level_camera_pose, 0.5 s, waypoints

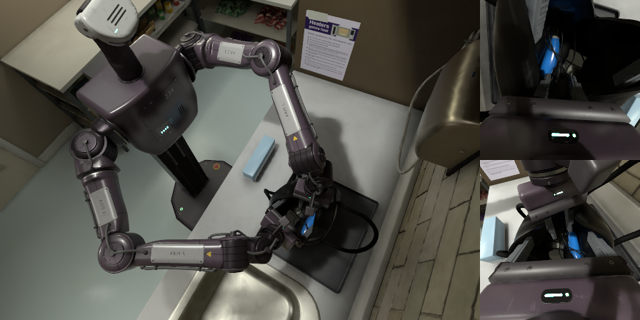R 80 843 219, 60 55 58, 70 0 -72, 110. L 123 890 256, -7 99 -16, -91 0 41, 37. Base. Camera 1907, -11 89 45, 99 12 0
R520711305560555558570500428110 L531723314493599484409500541037 B500500500

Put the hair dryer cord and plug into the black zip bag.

R520711305560555558569500428110 L530707315493598484409500542037
